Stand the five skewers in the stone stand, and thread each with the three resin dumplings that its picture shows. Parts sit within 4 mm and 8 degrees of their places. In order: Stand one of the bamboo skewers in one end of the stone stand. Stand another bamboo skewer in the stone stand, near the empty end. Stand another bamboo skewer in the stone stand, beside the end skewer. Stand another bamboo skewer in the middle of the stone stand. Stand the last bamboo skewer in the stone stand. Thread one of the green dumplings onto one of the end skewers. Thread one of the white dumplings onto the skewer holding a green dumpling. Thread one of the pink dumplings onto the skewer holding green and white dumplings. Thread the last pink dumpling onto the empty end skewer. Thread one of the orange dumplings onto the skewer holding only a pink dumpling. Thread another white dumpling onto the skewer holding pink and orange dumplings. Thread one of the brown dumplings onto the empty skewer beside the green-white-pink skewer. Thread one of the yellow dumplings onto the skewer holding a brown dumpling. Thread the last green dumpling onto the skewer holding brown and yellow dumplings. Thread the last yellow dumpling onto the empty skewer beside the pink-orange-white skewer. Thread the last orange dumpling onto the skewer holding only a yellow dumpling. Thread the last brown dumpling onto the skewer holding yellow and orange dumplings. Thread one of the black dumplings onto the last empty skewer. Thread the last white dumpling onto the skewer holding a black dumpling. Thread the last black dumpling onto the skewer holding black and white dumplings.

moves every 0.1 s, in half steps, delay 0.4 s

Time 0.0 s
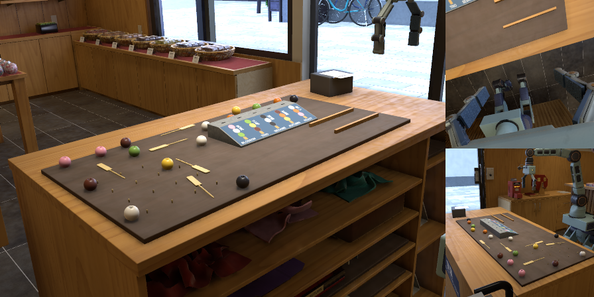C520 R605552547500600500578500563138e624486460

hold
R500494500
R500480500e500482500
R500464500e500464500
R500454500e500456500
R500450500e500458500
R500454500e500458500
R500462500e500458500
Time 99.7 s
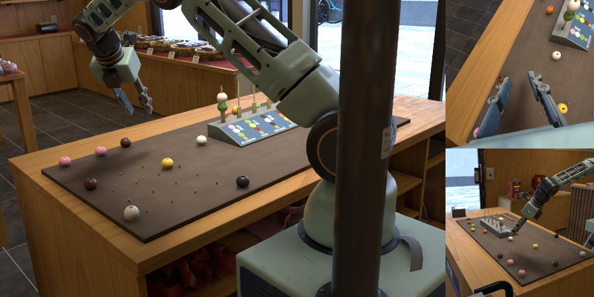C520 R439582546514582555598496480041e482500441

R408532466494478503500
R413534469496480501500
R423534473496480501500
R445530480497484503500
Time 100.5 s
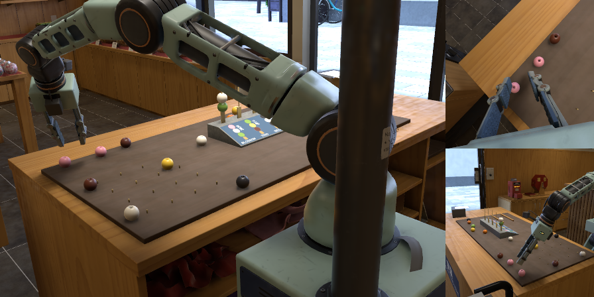C520 R399596532494587549599498515041e471518445

hold
R500502500
R500510500
R501518499
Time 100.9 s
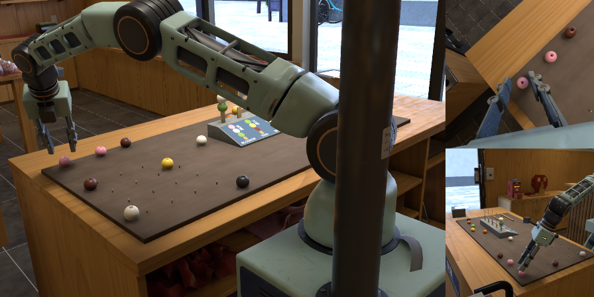C520 R395599531490587548598500520041e471519445

R501526499
R501530499
R500528500
R500520500
R500512500
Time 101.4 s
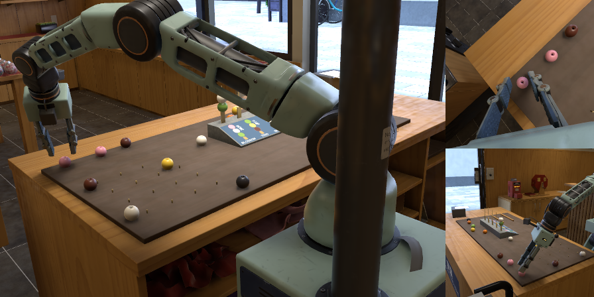C520 R395600531490587548598500520041e470520445

R500506500
hold
hold
R500500500499500499483
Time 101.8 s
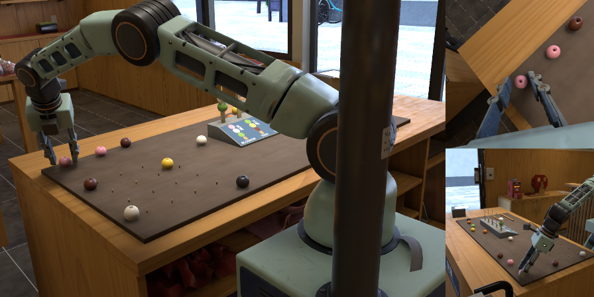C520 R395606531490587548598500520041e470522445

hold
hold
hold
hold
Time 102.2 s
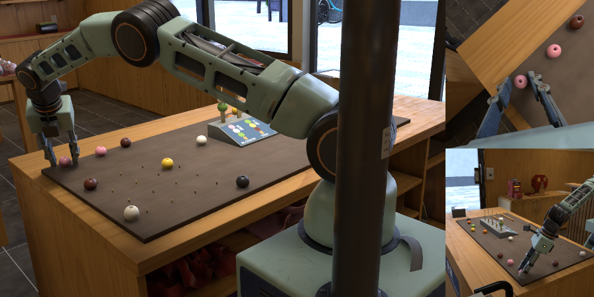C520 R395607531490588547598500520038e469522445

R500500500500500500493
R500498500500500500504
R501482501500502500500
R509462506500504500500
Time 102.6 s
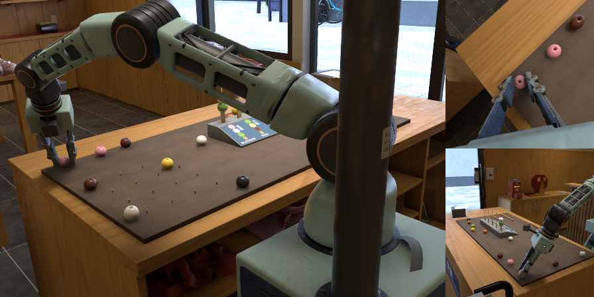C520 R395607531490588547598500520028e469523446

R531448516500510500500
R557442530500516500500
R576448540500520500500
R584456545500520500500
